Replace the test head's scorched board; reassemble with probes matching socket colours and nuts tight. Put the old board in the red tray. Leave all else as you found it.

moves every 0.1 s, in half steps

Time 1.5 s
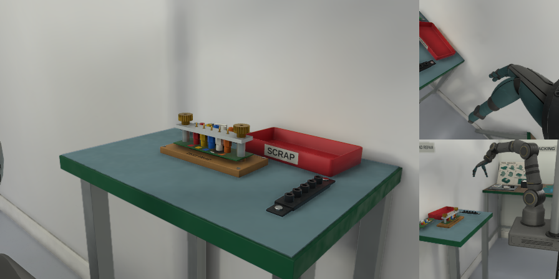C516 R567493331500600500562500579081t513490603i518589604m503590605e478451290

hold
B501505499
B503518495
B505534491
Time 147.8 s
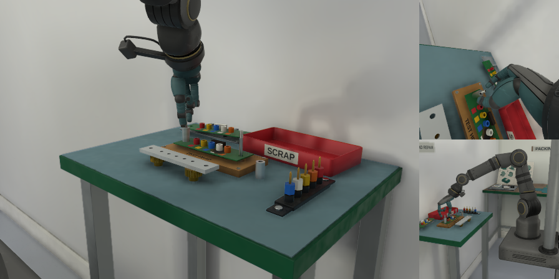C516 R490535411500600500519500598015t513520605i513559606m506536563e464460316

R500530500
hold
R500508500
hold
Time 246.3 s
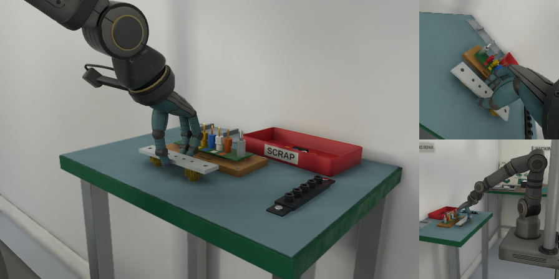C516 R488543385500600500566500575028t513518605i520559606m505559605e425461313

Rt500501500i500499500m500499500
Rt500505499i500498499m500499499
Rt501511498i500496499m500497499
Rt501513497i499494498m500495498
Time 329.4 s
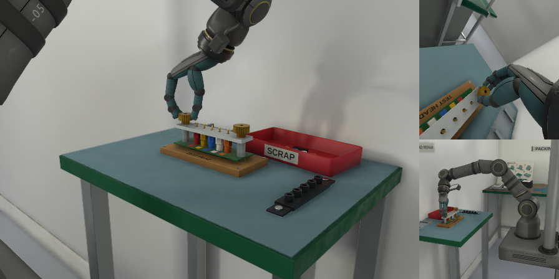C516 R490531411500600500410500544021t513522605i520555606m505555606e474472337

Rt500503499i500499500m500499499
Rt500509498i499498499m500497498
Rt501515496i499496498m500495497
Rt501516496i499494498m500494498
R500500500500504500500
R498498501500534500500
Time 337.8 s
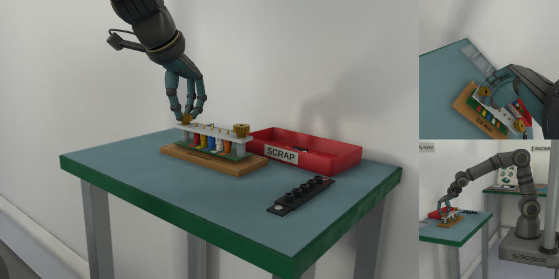C516 R489532411499600500571501571017t510524604i521553605m505555606e451459319

R504498498499572498500
R504498498499562498500t507525490
R503498496497558499500
R503500496497554499500
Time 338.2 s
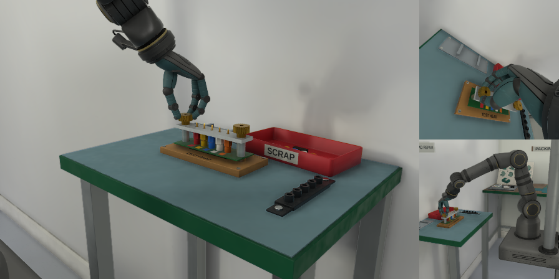C516 R490531412499600500591501541017t509524604i521553605m505555606e450460324

R503498496497544499500
R503498496499532498500t509525490i496486495m499483492
R502498499500500500500
hold
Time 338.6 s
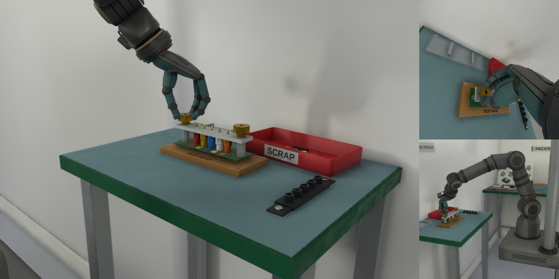C516 R490532412499600501596500529017t510524604i520553605m504555606e450461328

hold
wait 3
R501500497t504512497i499493498m501492497
Rt500499500i500501500m500500501
Rm500501500
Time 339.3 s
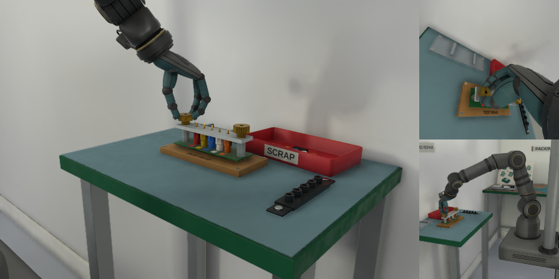C516 R490531412499600501595500531019t510523604i520554606m504555606e450461327

R501498497t500499500i500501500m499501500
R501490497t501498500i499502500m499501499
R501478497t500497500i499503500m500503500
R500462496500498500500t501492500i499509499m501509499
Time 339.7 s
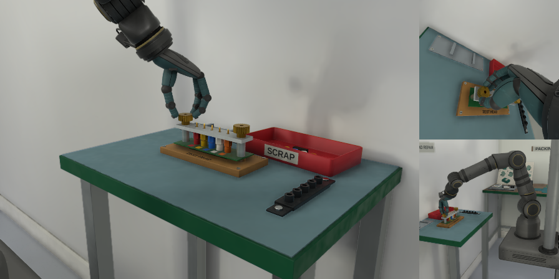C516 R489531411499600500595501531024t510521604i520557606m503557606e450461326

R496452493500494500500t502492500i500510499
R489454483500484500500i501506499m501505499
R479460470500472500500i501502500m501502500
R469466460500464500500
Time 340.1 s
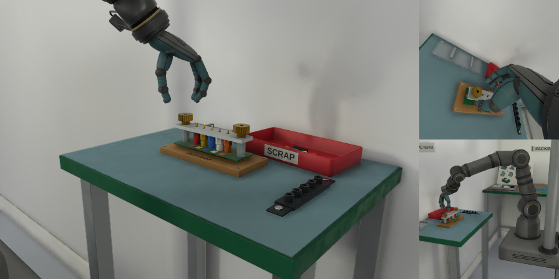C516 R488523409499600500592500538040t512513604i520566605m505566605e449459321

R464466455499460498500m501500500
R463470453497458499500
R465476457497458499500
R471488463498466501500
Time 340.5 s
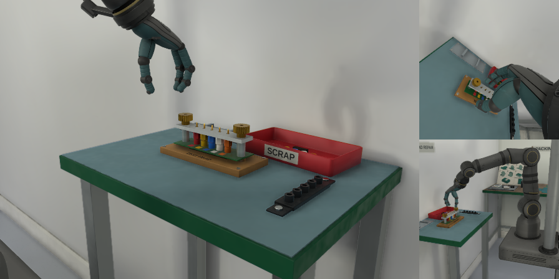C516 R481518401500600500580500559040t512513604i520566605m505566605e447457308

R479498472500474500500
R489504483
hold
hold
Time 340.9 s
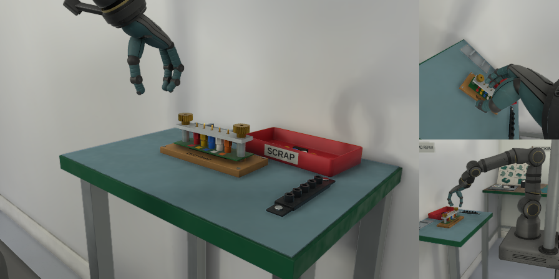C516 R478518398501600500573500568040t512513604i520566605m506566605e446457302

hold
hold
hold
hold
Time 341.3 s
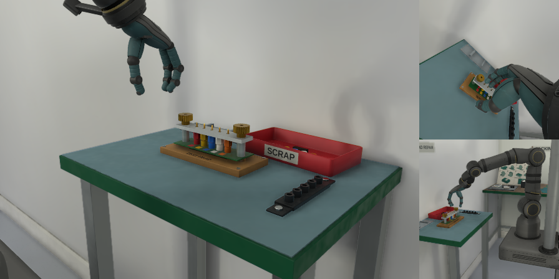C516 R478518398500600500573500568040t512513604i520566605m506566605e446457302

hold
hold
hold
hold
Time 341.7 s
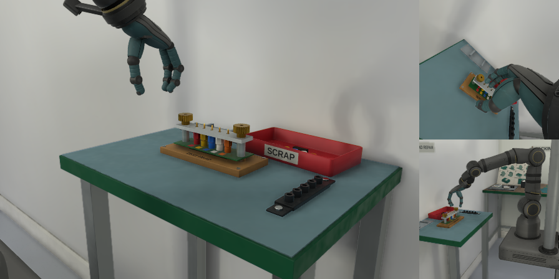C516 R478518398500600500573500568040t512513604i520566605m506566605e446457302

done
